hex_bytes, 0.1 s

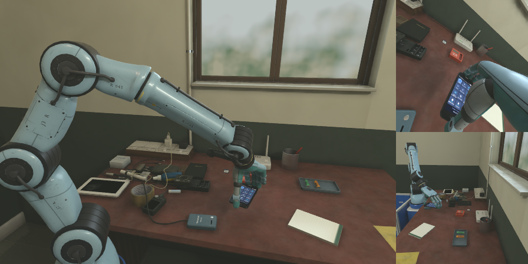R 158 477 730, 3 100 -3, 48 2 88, 114, tips 18 -18 144, 25 129 146, 5 129 147, -15 127 144, -33 122 123. Camera 565, 0 33 95, 100 0 0

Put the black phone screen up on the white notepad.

6E285181B7DE7EF839000800800800800800800800800800800800800800800800
